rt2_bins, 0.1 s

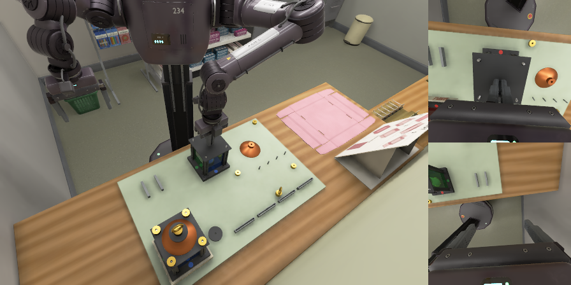R 403 -250 342, 0 0 -100, 41 -91 0, 110. L 402 124 162, 0 0 -100, -45 89 0, 5. Base. Camera 923 44 818, -61 11 -78, 11 99 6

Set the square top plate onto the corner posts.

0 128 128 128 128 128 128 0 129 128 128 128 128 128 204 128 128 128
